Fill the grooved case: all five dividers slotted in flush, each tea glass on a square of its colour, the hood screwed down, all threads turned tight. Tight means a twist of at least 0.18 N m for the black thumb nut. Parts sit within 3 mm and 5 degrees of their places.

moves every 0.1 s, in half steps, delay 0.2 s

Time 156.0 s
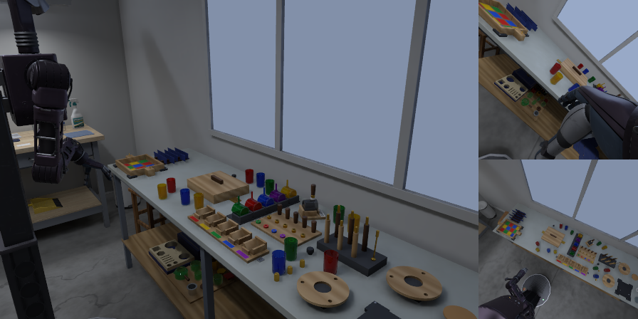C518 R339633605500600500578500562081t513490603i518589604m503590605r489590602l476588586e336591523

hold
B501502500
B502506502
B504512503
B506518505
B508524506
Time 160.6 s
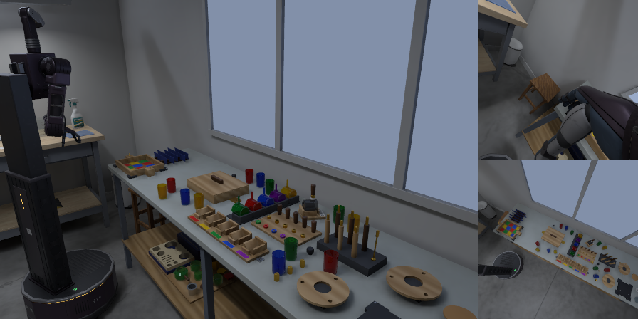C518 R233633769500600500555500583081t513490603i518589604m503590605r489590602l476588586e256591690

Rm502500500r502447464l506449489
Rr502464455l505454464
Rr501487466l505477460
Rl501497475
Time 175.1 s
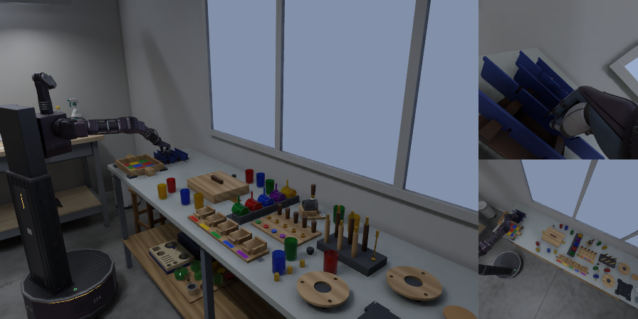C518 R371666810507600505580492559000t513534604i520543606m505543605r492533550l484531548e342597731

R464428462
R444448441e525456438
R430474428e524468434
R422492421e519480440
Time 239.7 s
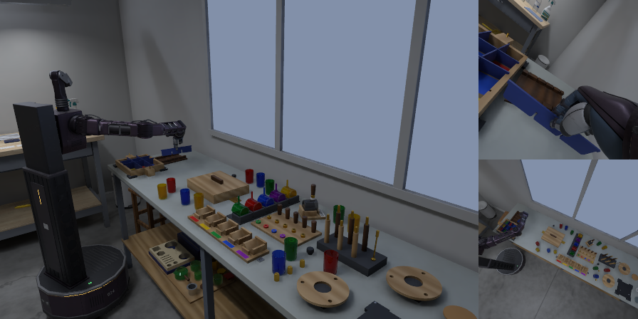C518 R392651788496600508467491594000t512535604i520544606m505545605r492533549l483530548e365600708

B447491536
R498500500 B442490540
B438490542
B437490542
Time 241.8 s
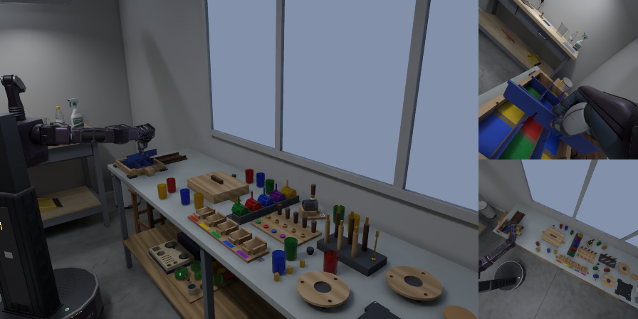C518 R344651766494600507440491580000t512535604i520544606m505545605r492533549l483530548e342601683

R498508498500502502500
R498520496
R496526496500502504500
R496526496500502504500
R496526496500502504500
R498524498500504502500
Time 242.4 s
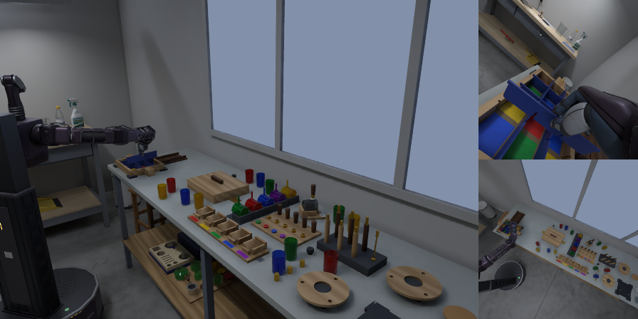C518 R343655765492599507442490581000t512535604i520544606m505545605r492533549l483530548e342603683

R498518498500502502500
R496510500
hold
hold
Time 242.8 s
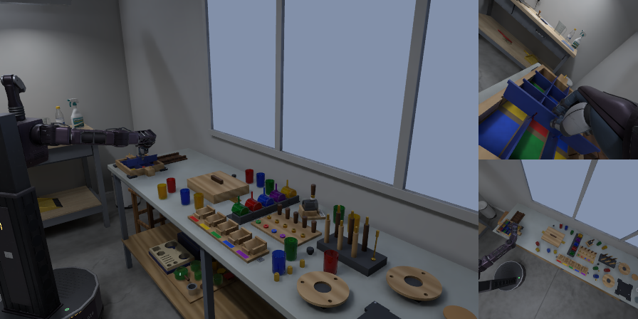C518 R343659765490599507443489582000t512535604i520544606m505545605r492533549l483530548e341605684

R498498498
hold
hold
hold
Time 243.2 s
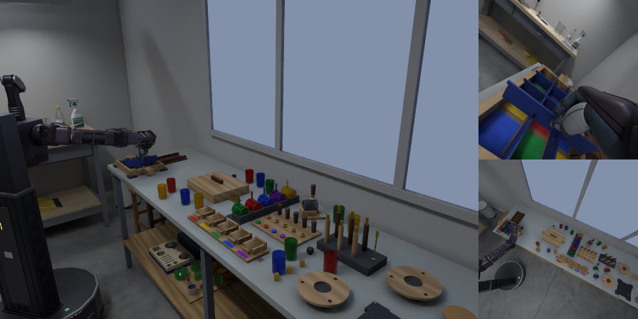C518 R343660765490599507443489581000t512535604i520544606m505545605r492533549l483530548e341605684

hold
R498498500500502500500
hold
hold
hold
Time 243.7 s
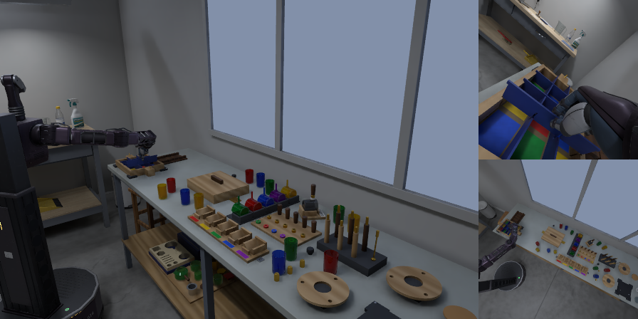C518 R343660765490599507444489582000t512535604i520544606m505545605r492533549l483530548e341605684

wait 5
R496506498
R496512498
R498512498
hold
hold
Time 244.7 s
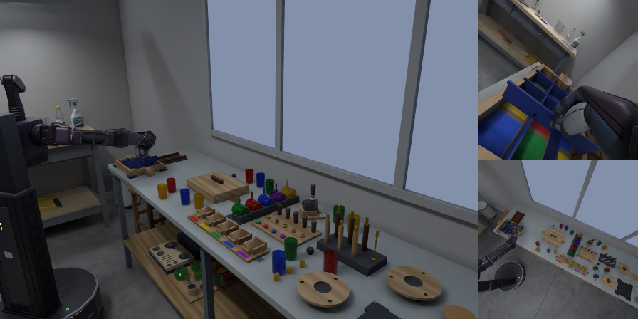C518 R343661765490599507444489582000t512535604i520544606m505545605r492533549l483530548e341606684

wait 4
R496500500
R496498500
R496498502
R494498503
hold
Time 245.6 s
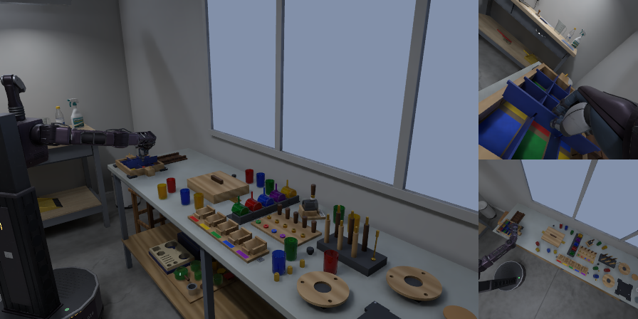C518 R343661765490599507444489582000t512535604i520544606m505545605r492533549l483530548e341606684

R496500500
R498502498
R500502496
R500502496
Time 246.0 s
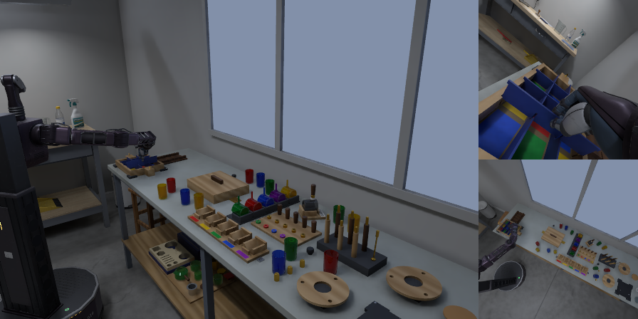C518 R343661766490599507444489582000t512535604i520544606m505545605r492533549l483530548e341606684

hold
R498502498
hold
hold
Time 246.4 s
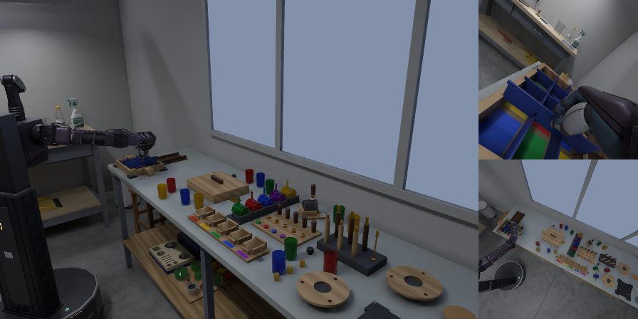C518 R343662765490599507444489582000t512535604i520544606m505545605r492533549l483530548e341607684

hold
hold
R498506498
R498514498
R498520498
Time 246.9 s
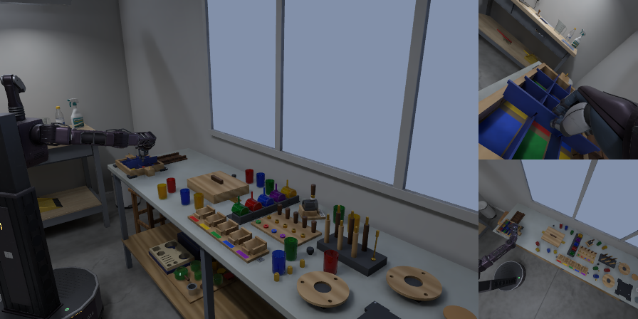C518 R343662765490599507444489582000t512535604i520544606m505545605r492533549l483530548e341607684

R498522500500500498500
R498520500
R498520498
R498518500
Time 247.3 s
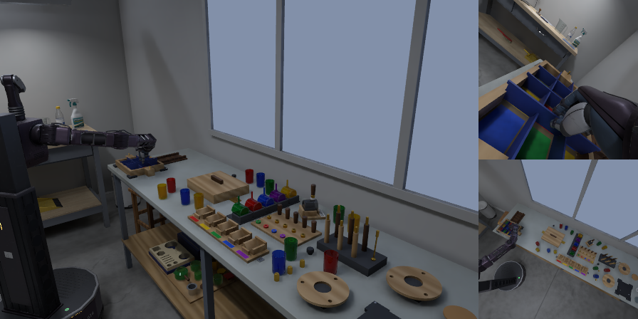C518 R343666765491599507444489582000t512535604i520544606m505545605r492533549l483530548e340609685

R498514500
R498510500
R498510500
hold
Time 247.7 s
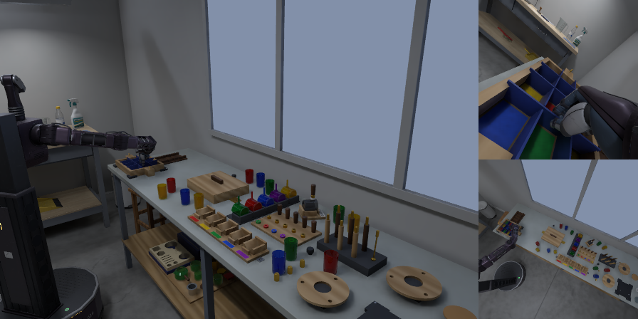C518 R343669765491599507444489582000t512535604i520544606m505545605r492533549l483530548e339610685

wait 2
Rt503520491i497488495m499490495l500500501
R498506500t499500500i500499500m500499500l500500501
Rt500498500i500502500m500502500l501500500
Rt500496500i500505500m500504500l500500499
Rt500490500i500511500m500510500r500500501l500501500
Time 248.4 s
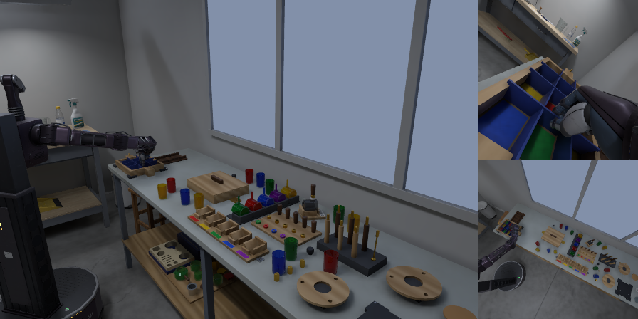C518 R343669765491599507444489582000t512534604i521545606m506546605r492533549l483530548e339610685

Rt501489500i499512499m500511500r500500502l499502501
Rt500493500i499507499m500506500r500501504
Ri500501499m500501500r500500504l500501502
Ri500499500r500501503l500501501
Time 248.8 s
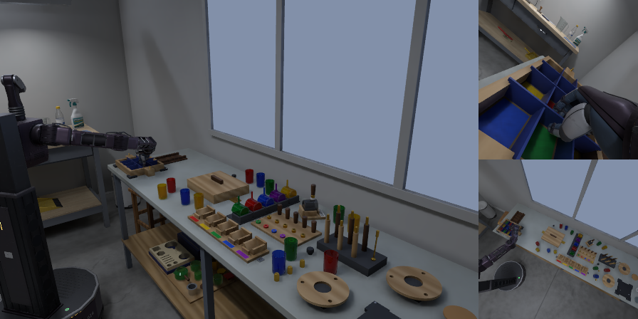C518 R343670765491599507444489582019t513524604i520556605m506556605r492533551l482531548e339611685

Rr500500502
R498498498r500500502
R498492498
R498482498
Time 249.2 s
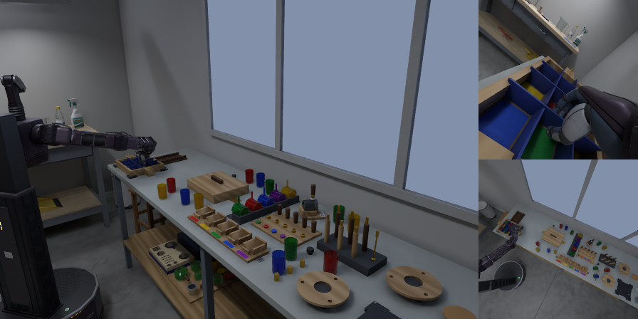C518 R343670765491599507444489582020t512523604i520555605m506555605r492534555l482533550e339611685

R498474500
R498470500
R496476498e506482497
hold
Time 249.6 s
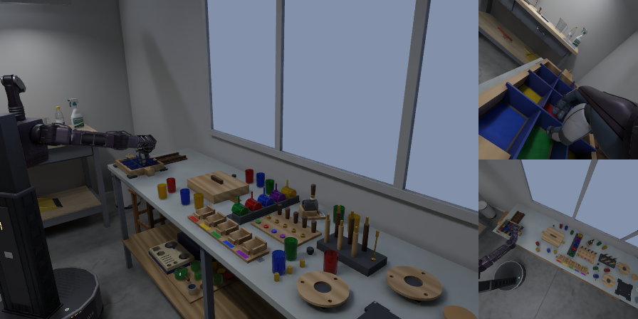C518 R343665765491599507444489582020t512523604i520555605m506555605r492534556l482533550e340609684

R498496498
hold
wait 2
R498482498500502500500t500488500i500512500m500513500
R502466496500504500500t500479500i500521500m500521500
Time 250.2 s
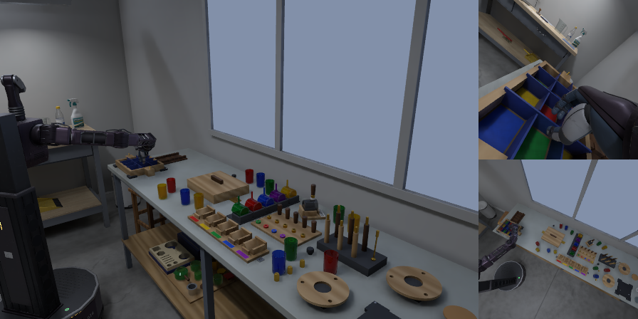C518 R343664765491599507444489582020t512523604i520555605m506555605r492534556l482533550e341607684

R520458484500516500500
R535462472498526500500
R544476465498534502500
R546488465498538502500
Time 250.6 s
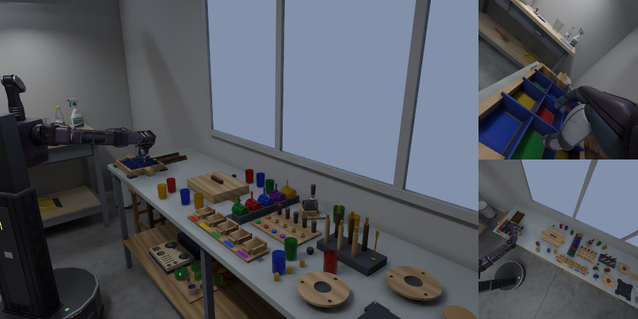C518 R346658763491599507450489586057t512505604i520575605m506575605r492534556l482533550e343603678

R546494465498540500500
R544494467498538500500
R542494467498538500500
R542494469498538500500
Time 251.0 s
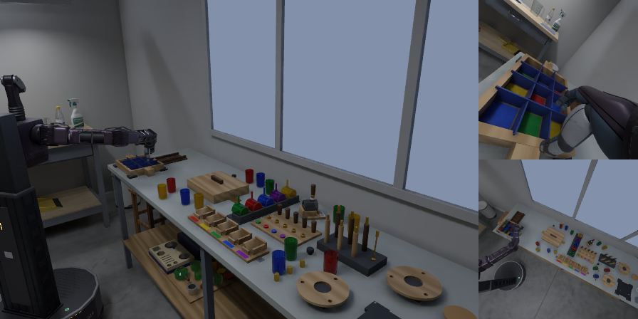C518 R356655756493599508475491596061t512502604i520576605m506576605r492534556l482533550e346600669

R542496469498538500500
R542496469498538500500
R540496470498538500500
R539494472498540502500
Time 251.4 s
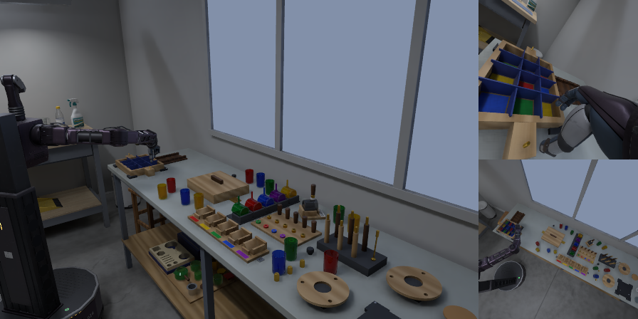C518 R365655750494600508501492600062t512502604i520576605m506576605r492534556l482533550e347598661

R537494472496540502500
R537496472496538500500
R538496470498538500500
R537496472498540500500
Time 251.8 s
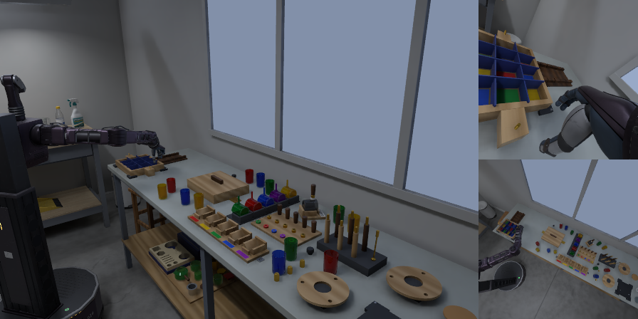C518 R374654744496600507529494596062t512502604i520576605m506576605r492534556l482533550e347597656

R537496472498540500500
R537496472498538500500
R537494472498538500500
R537494472496540500500
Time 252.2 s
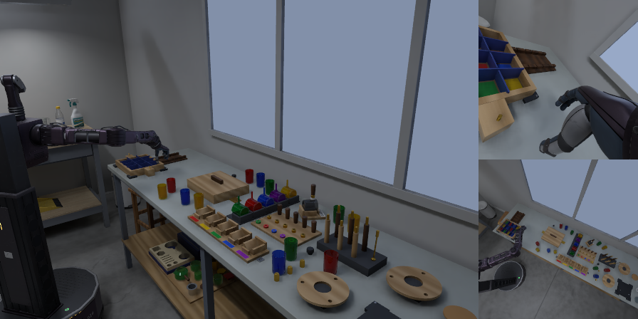C518 R381653738498600507551495586062t512502604i520576605m506576605r492534556l482533550e347596654

R537496472496540500500
R537496472498538500500e502492502
R537496472498538502500
R540496470498538502500
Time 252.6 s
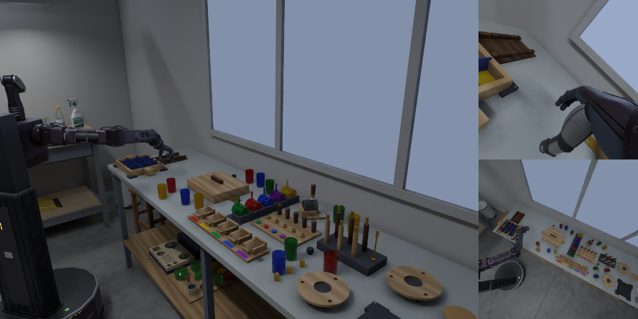C518 R390653732499600505575497566062t512502604i520576605m506576605r492534556l482533550e347595653

R540498470496538500500
R542496471496540500500
R542494471496540500500
R542494469498538500500
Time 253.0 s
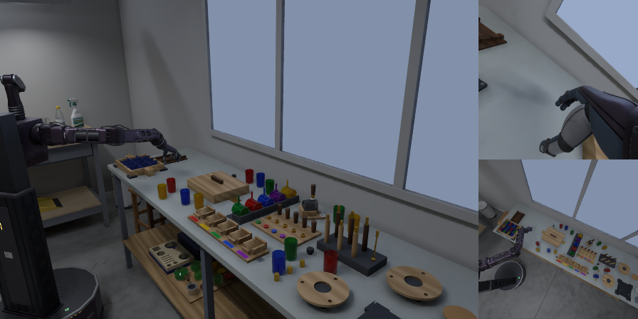C518 R399652726499600504590499544062t512502604i520576605m506576605r492534556l482533550e347595655

R544494467498538500500
R546496467496538500500
R546496467496538500500
R546496467498538500500
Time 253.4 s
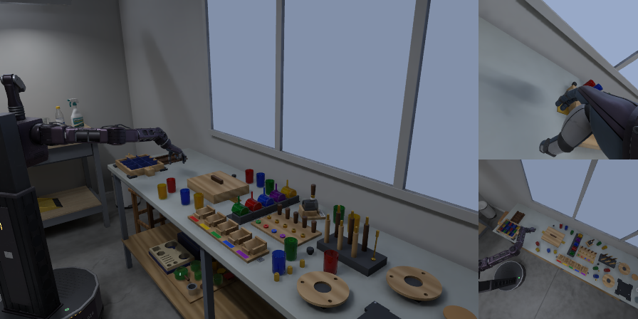C518 R408651719500600502599500517062t512502604i520576605m506576605r492534556l482533550e347595659

R537494472498530500500
R527494479498520498500
R513496489498510498500
hold
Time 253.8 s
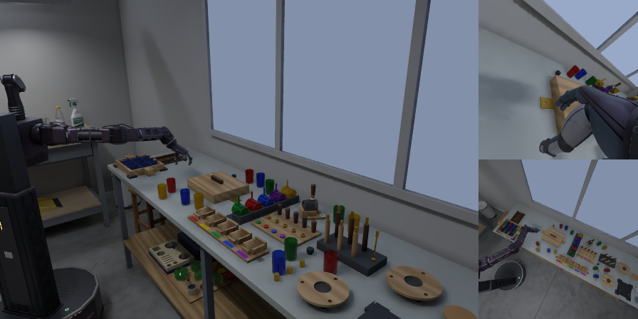C518 R417651713499600500600501493062t512502604i520576605m506576605r492534556l482533550e347596665

hold
hold
hold
hold
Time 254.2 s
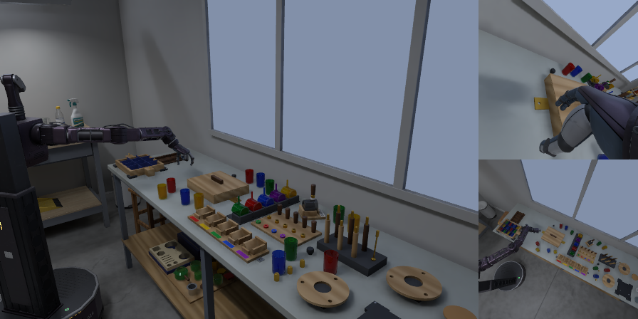C518 R419651712500600500600500491062t512502604i520576605m506576605r492534556l482533550e347596666

R496498500
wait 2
B500499499
B497494490
B491486474
B485476457
B480469445
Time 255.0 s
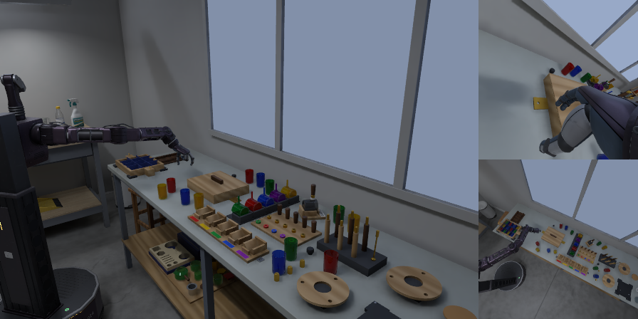C518 R421650707500600499599499489062t512502604i520576605m506576605r492534556l482533550e349596660

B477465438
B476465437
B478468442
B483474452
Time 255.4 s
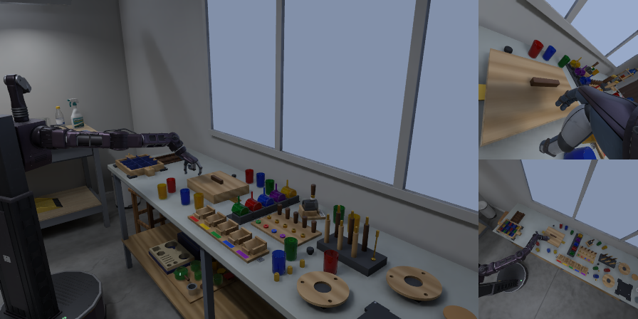C518 R437651666500600500597500474062t512502604i520576605m506576605r492534556l482533550e358596634

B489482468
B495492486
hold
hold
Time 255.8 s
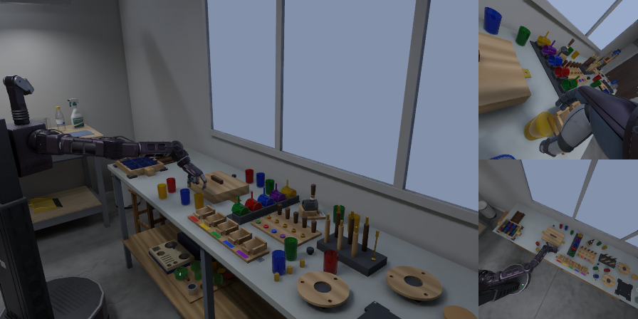C518 R446651623500600500592500460062t512502604i520576605m506576605r492534556l482533550e363596602

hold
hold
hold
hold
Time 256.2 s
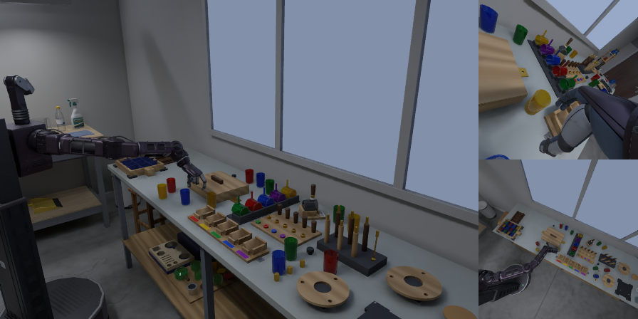C518 R446650625500600500592500460062t512502604i520576605m506576605r492534556l482533550e363596603

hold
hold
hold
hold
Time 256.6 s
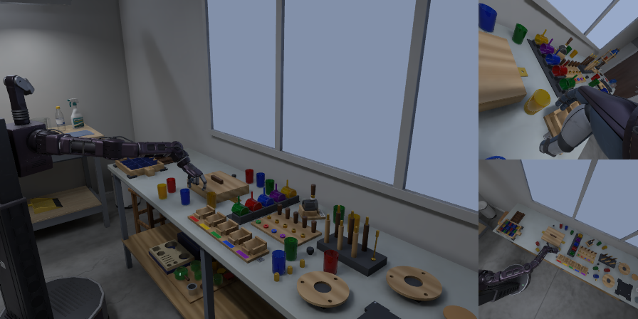C518 R446651624500600500592500460062t512502604i520576605m506576605r492534556l482533550e363596603

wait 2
R500498486
R502498468
R503498458
R502498462
R501500476
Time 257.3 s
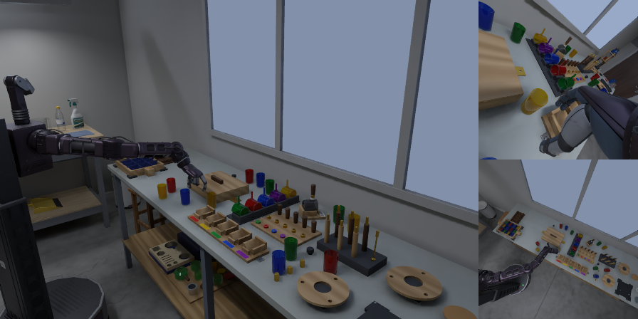C518 R446651620500600500592500460062t512502604i520576605m506576605r492534556l482533550e363596601

hold
R498498500
hold
hold
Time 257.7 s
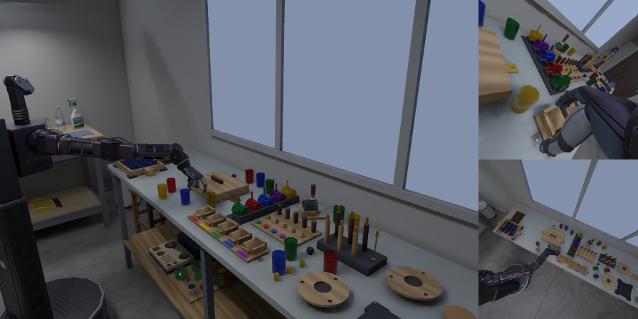C518 R447651616500600500592500460062t512502604i520576605m506576605r492534556l482533550e362596600

hold
B504499500
B516494500
B529489501
B537486501
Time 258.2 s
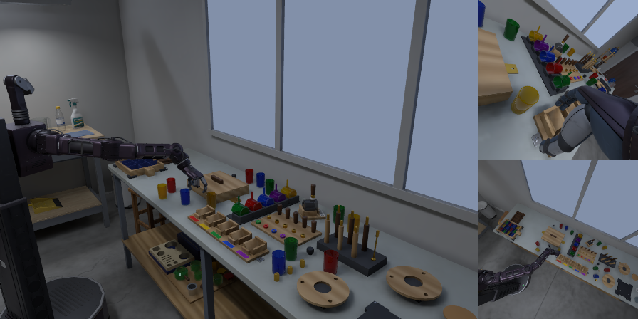C518 R448650617501600500592499460062t512502604i520576605m506576605r492534556l482533550e365596601

B535488501
B524492501
hold
hold
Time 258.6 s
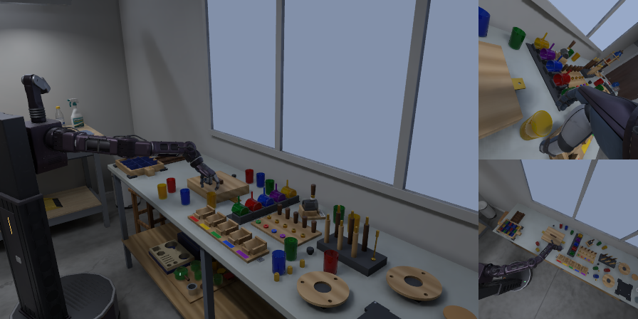C518 R463652628499600499592500460062t512502604i520576605m506576605r492534556l482533550e377596611

hold
hold
hold
hold
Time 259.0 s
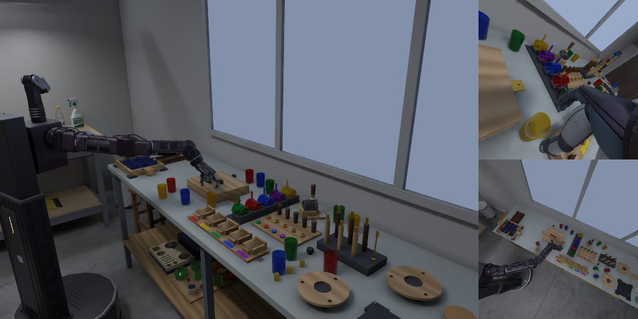C518 R461650627500600500592500460062t512502604i520576605m506576605r492534556l482533550e376596610

hold
hold
hold
hold
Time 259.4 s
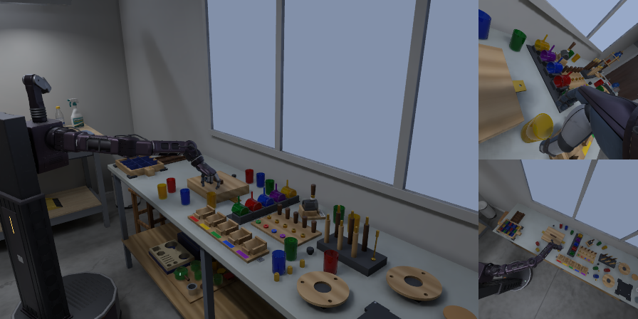C518 R461651627500600500592500460062t512502604i520576605m506576605r492534556l482533550e377596611

hold
R496514500
R496528498
R496540498
R496544500
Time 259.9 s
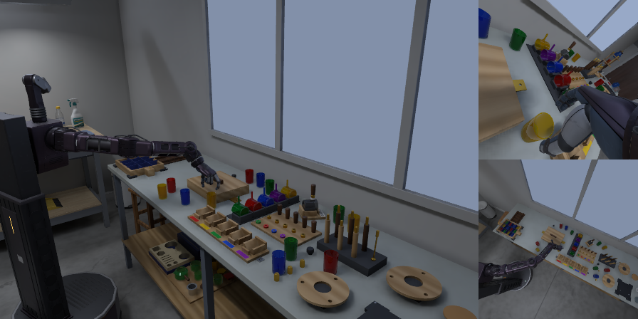C518 R461653627500600500592500460062t512502604i520576605m506576605r492534556l482533550e377597611

R496540500
R498532502
R498518502
hold
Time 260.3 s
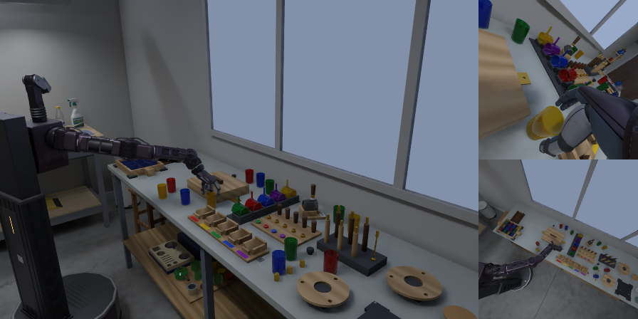C518 R461662627500600500592500460062t512502604i520576605m506576605r492534556l482533550e377601613

hold
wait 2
Rt500507500i500495500m500495500
R496500500
Ri500495500m500495500
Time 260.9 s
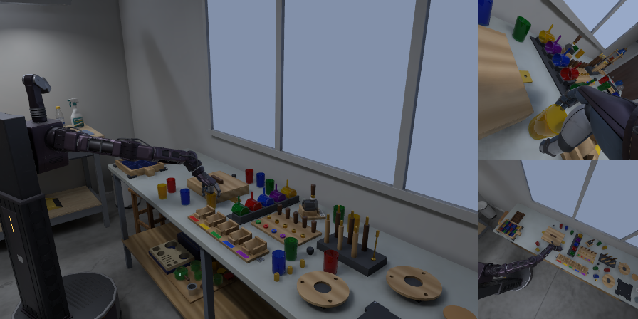C518 R461663627500600500592500460060t512503604i520575605m506575605r492534556l482533550e377602614

Rt500505500i500495500m500495500
Rt500505500i500495500m500495500
Rt500505500i500495500m500495500
Rt500504500i500495500m500495500
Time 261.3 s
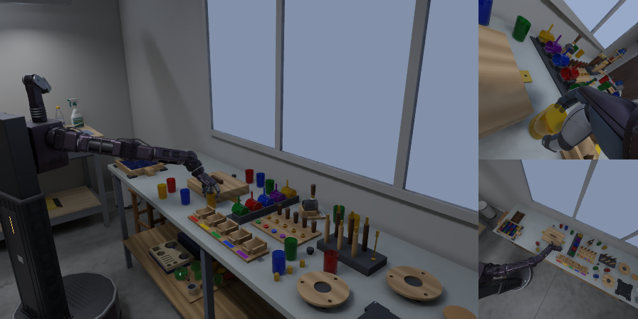C518 R461663627500600500592500460045t512511604i520569605m506568605r492534556l482533550e377602614

Rt501500500i500499500m499500500
Rt501506500i500498500m500498500r500500499
Rt501513499i499496500m500496499r500500498l500501498
Rt501516497i499493499m500493498r500500497l501500498
Rl501500498
